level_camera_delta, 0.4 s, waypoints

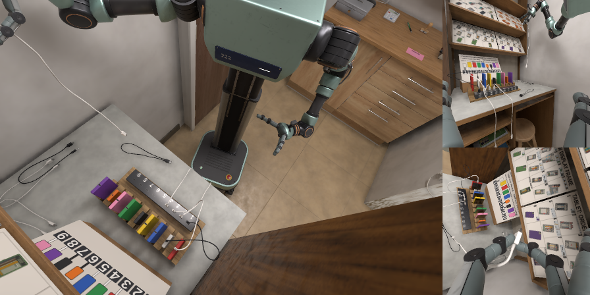R -385 303 346, -6 69 -72, -59 -61 -53, 47, tips 0 -10 145, 12 104 128, -12 5 141. L 296 801 465, -94 -20 -27, -29 5 96, 126, tips 0 96 132, 12 -103 128, -12 -103 128. Base. Camera 1848, 11 90 43, 99 -12 0

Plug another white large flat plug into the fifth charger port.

R500500500500500500485t500520489m500480488 L500500500t500500500i500500500m500500500 B500500500
